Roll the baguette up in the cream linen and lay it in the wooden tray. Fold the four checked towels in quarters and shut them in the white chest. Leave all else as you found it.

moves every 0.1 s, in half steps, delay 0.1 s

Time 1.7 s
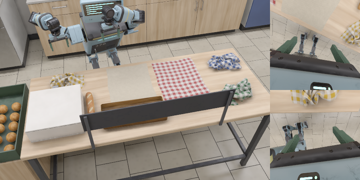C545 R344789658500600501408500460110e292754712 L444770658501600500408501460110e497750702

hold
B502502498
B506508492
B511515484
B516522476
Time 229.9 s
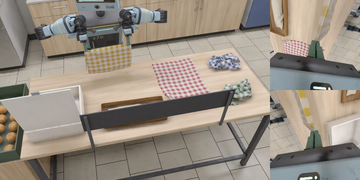C545 R402772624505597476519475405003e325744645 L476772639505597476481525595003e538744688

R514498427492500498500e519502491 L516498427492500498500e485502483
R514500421492500498500e521502491 L514500421492500498500e481500481
R515498417492500498500e527502489 L515500417492500498500e477502477
R515500413492500500500 L517500413492500500500e473502475
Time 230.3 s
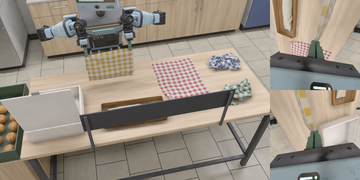C545 R405772610506596472519471406003e330745643 L479772625506596472481529594003e535744684

R517498411492500500500 L519498411494500500500
R517498413492500498500 L519498413492500500500
R515498415492502498500 L517498415492500498500
R514498419492502498500 L516500419492500498500
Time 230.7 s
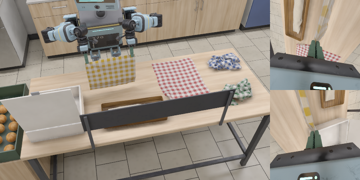C545 R409772589507594468518467407003e338746640 L483772603506594467481533592003e529746678

R514498425492500500500e544498492 L514498425492500498500
R514498431490500499500e538498496 L514498431492500500500
R511496441490500497500e534498496 L513498441492500500500
R509498452492500498500 L511500453492500498500
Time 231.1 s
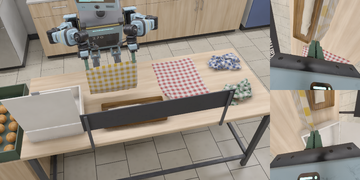C545 R412772573507592463518462409003e348746638 L486772587507593463482538591003e520746672

R506498466494500500500 L506500466492500498500
R503500478494500500500 L503500478494500498500
R503502488 L503502490496500500500
R500506496 L500506496
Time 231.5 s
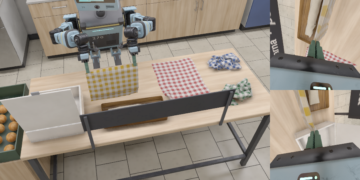C545 R413772566508591459518458411003e353747638 L487772581508591459483542589003e516747670

R500510500 L502510500
R498514502 L500512502
R498514504 L500514504502500500500
R498512508502502500500 L500514508
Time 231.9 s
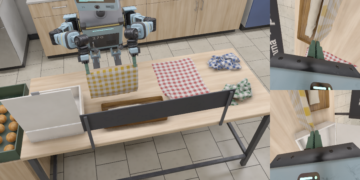C545 R413775566508591459518458411003e352748637 L487774581508591459482542589003e517748670

R497512514504500500500 L497512514504500500500
R497514522504500500500 L497512520504500500500
R495514526504500500500 L495512526504500500500e517498511
R494514530504500502500 L494514530504500500500
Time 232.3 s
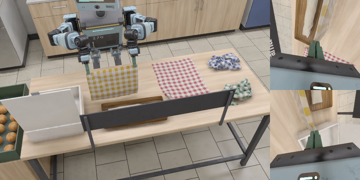C545 R413777569508592461517460410003e349749637 L487777584508592461482540590003e519750670

R494514534504500502500 L494512534504500500500
R492514536504500500500 L494514536504500500500
R492516538504500500500e474502503 L492516538504500500500
R492516536504500500500e476496505 L492518538504500502500
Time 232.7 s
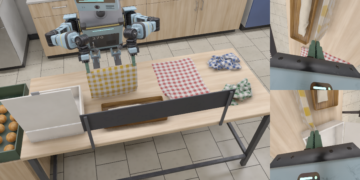C545 R411781577507593463518463409003e344751637 L485780592508593463482537591003e524750673

R494516536504500502500e478500505 L494518536504500502500
R494520536506500502500 L494520534504500500500
R492522534 L494522532504500500500
R492524532504500500500 L492524534506500500500
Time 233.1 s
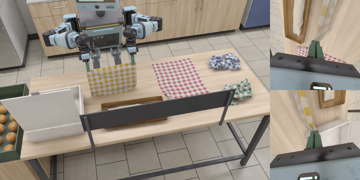C545 R410784585506594466518466408003e339751638 L484784599507594466482535592003e529752676

R494528534504500500500 L492528534
R494532536506500500500 L492530534504500500500
R492534536 L494532536504500502500
R492536536504500502500 L494536538504500502500
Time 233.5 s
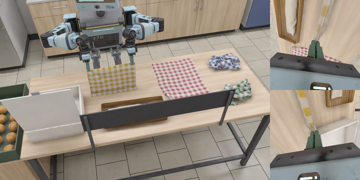C545 R408790591506595469518468407003e334754638 L482790606507595468482532593003e532754678

R494538538506500502500 L492538538506500500500e514510509
R492538538 L492538536e512506509
R492538536504500500500 L492538536504500500500
R492540536506500500500 L494540538504500500500
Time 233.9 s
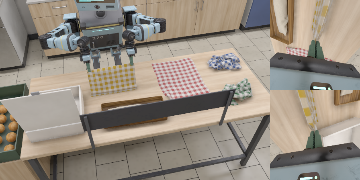C545 R407798599505596471518471406003e330758639 L481798614506596471482529594003e536757680

R494540536 L494540536504500502500
R494538536504500502500e488508503 L494538536506500502500
R494536536504500502500 L492536536
R494534534504500500500 L492534534504500500500
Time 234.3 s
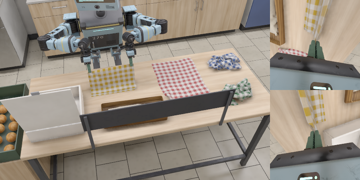C545 R405807608505596474519474405003e327761640 L479807623505597475481526595003e539761682

R492534534504500500500 L494532532
R492532532 L494530532502500500500
R494532532 L494532532
R494530532 L494532532
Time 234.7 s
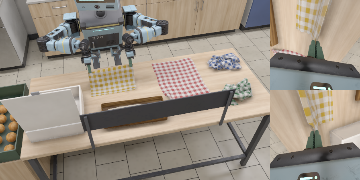C545 R404814614505597476519475405003e324764640 L478813629505597476481525595003e542764684

R492530532502500500500 L492532532
R492532534 L492530532
R494530532 L494528532e506506506
R494530532 L494530532
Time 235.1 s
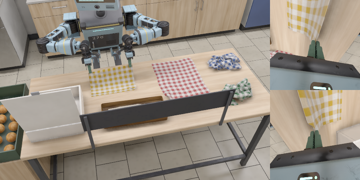C545 R402821622505597476519476405003e322768641 L476821637505597476481525595003e543767685

R494530530e496510502 L494530530
R494528528e498508502 L494528528
R495526526e498506502 L494528528
R495526526e496510502 L495526526
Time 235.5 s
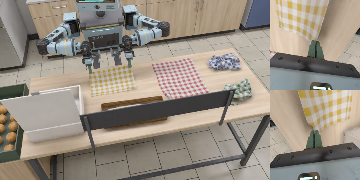C545 R401827628505597476519476405003e320770641 L475827642505597476481524595003e545770686

R495526524 L495526524
R495524524 L497524522
R497524522498500500500 L497522520
R497524520 L497524520498500500500
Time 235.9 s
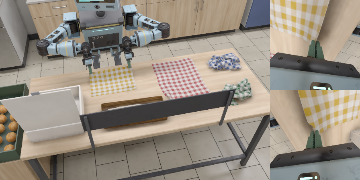C545 R400833634505597476519475405003e319773642 L474833648505597476481525595003e545773687

R497524520496500500500 L495524520496500498500
R495524518496500500500 L495522518494500498500
R495522516496500500500 L497522516
R497518514496500500500 L497518514496500500500
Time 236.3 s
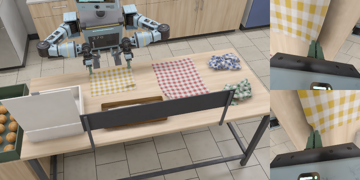C545 R399838638505596473518473406003e319776642 L473838652506596473482528594003e545776687

R499512510496500500500 L497512510494500500500
R500510506496500500500 L500510506
L500506502498500500500
hold
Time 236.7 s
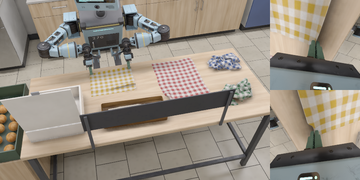C545 R399841640506595470518470406003e320778642 L473841654506595470482530593003e545778687

hold
R498500502498500500511 L500500502500500500511
R498500502498500500524 L500500502500500500524
R500502504 L500500504
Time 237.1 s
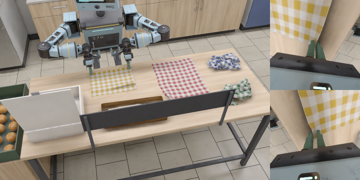C545 R399841640506595469518469407020e320778642 L473841654506595470482531593014e545778687

R500500504502500500500 L500500504
R500492506504500500500 L500492506504500500500
R498480508508500500500 L498480508508500500500
R498468508510500503500 L498468508508500500500
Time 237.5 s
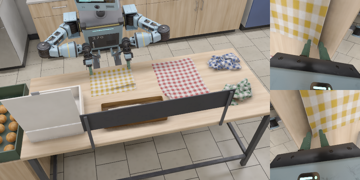C545 R399840641506596471518471406027e319778642 L473840656506596472482529594027e546778687

R500462508508500502500 L498464508508500502500
R500464508508500500500 L500464508510500503500e500472502
R500470506510500501500 L500470506510500503500
R500480496510500503500 L500480496508500502500
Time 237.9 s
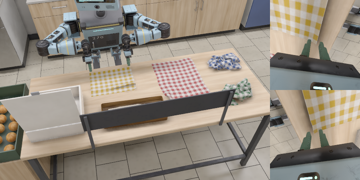C545 R398832643505597478519477404027e319774642 L473832657504597478481522596027e546773688

R503488484508500502500 L503488484508500502500
R506492468508500500500e502488500 L506492468508500500500
R508492454508500500500 L506492456508500500500
R509492442506500500500 L509492444508500502500
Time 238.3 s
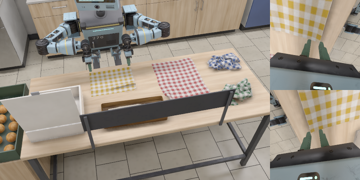C545 R399829638503599484519484403027e319771642 L473829653503599484481516597027e545771687

R512494435506500502500 L512494435508500502500
R512494427508500502500 L512496427508500500500
R512494421508500500500 L514494421508500500500
R515496417506500500500 L514494419506500502500e475496475
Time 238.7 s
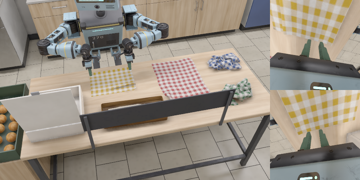C545 R401828623502600491519490402027e322771640 L476828638502600491481510598027e542771684

R515496417506500500500e537496486 L514496419506500502500e470494470
R514496423506500500500e539494486 L514496423506500502500e466496468
R512496425506500502500 L512496427506500502500
R510498434506500502500 L512498435506500500500
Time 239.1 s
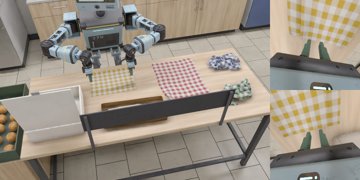C545 R405827606501600496519496402027e330771637 L478827621500600496481504598027e536770677

R511498443506500500500 L509500440506500500500
R511506449 L509506448
R509514450 L509514452
R508522454 L508524454
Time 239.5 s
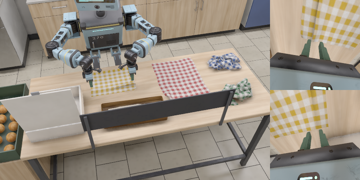C545 R407827595500600501519501402027e339772635 L480827609500600500481500598027e528772671

R508530458 L506530456500500500500
R506532466 L506532466
R503530478e518508497 L503532478
R503528490 L501528488
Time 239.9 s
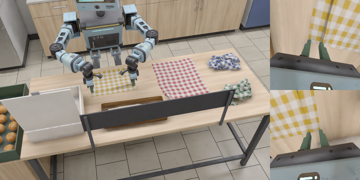C545 R408834586500600501519501402027e346775633 L482834600500600501481499598027e522775667

R500524496 L500524496
R500524500 L500524500e498504498
R500524500 L500524500
R500522500 L500520500
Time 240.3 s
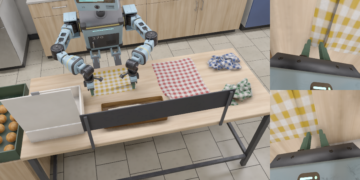C545 R408839585500600500519500402027e347777633 L482839599500600500481500598027e520778667

R500518500 L500518500
R500514500 L500512500
R500510500 L500508500
hold
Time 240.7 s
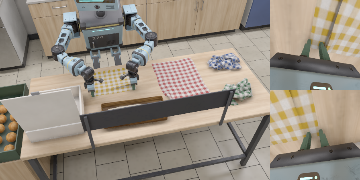C545 R408843585500600500519500402027e348780633 L482843599500600500481500598027e520779667

hold
R500504500
hold
R500504500
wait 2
R498504500500500500493 L500502500500500500493
R498504500500500500490 L502502500500500500490
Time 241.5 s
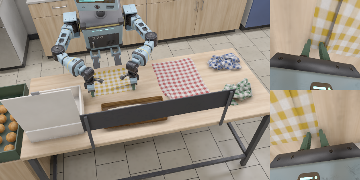C545 R408844585500600500519500402027e348780633 L482843599500600500481500598027e520779666

R498504500500500500493 L502502500500500500490
R498504498500500500492 L502502500500500500492
R496504498500500500494 L504502500500500500492
hold
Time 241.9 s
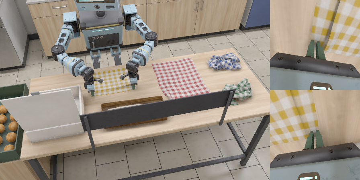C545 R408844585500600500519500402005e347780633 L482843599500600500481500598006e520779667

R498504498500500502495 L502502500500500500495
hold
R498504500
hold
hold
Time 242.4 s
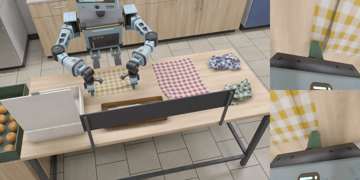C545 R408844585500600500519500402000e348780633 L482843599500600500481500598000e521779667

R498496500498500506500 L500494500
R498488502497500512500 L500486500
R502478504497500516500 L498474502
R504472504497502516500 L498468504
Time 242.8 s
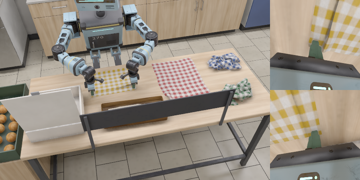C545 R408842585494600499519500402000e349779633 L482841599500600500481500598000e521779667

R504474506497500514500 L498470504
R500482508497500514517 L498480506500500500517
R497490514 L497490512
R497496522500500504530 L497496522500500500533
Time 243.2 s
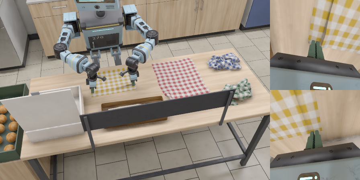C545 R408837587484599496519500402011e353775633 L482836601500600500481500598009e522776667

R496500530e480492503 L494500530
R496502534500500500519e476494503 L492502534500500500522
R494502528e478494503 L494502528
R495504520 L497504520
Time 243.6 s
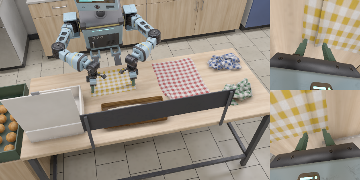C545 R407837593483598496519499402050e349774633 L481836607500600499481501598053e526776670

R497508510 L497510510
R500516504 L498518504
R502520500 L500524500
R502522500 L500528500
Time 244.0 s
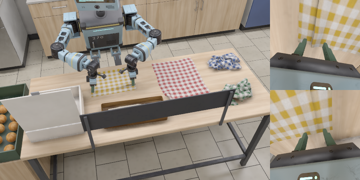C545 R407839595483598496519499402050e347774633 L480838609500600499481501598053e528777671

R500520500 L500524500
R500516500 L500516500e498502498
L500508500e498496498
L500502500
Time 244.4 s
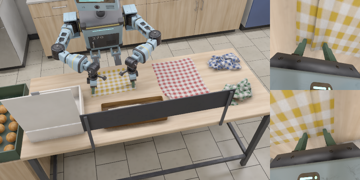C545 R407843595483598496519500402050e348777633 L480843609500600500481500598053e527779671

hold
hold
R498504500500500500490 L502502500500500500490
R498504498500500500490 L502502500500500500490
R496502498500500500490 L502502500500500500490
